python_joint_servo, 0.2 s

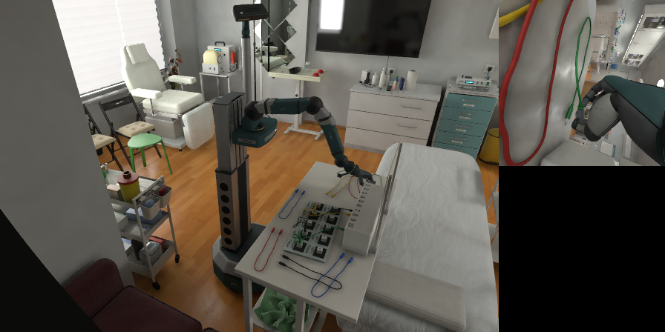R joints -5 73 83 -35 -62, 756 39 885, 58 -48 -66, 64 77 0, 1, tips 18 35 106, 19 59 107, 6 45 63. Torso joints 798. Base. Camera 770 -1611 1915, -37 79 -49, 91 41 -3
arm.servo_j([-0.088, 1.280, 1.446, -0.606, -1.086])
arm.gripper.move(0.001)
arm.move_thumb(0.018, 0.035, 0.106)
arm.move_index(0.019, 0.059, 0.107)
arm.move_middle(0.006, 0.045, 0.063)
torso.move(0.798)
base.move(0.000, 0.000, 0.000)

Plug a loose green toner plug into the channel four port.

arm.servo_j([-0.088, 1.176, 1.523, -0.580, -1.086])
arm.gripper.move(0.000)
arm.move_thumb(0.019, 0.048, 0.099)
arm.move_index(0.021, 0.048, 0.101)
arm.move_middle(0.006, 0.044, 0.063)
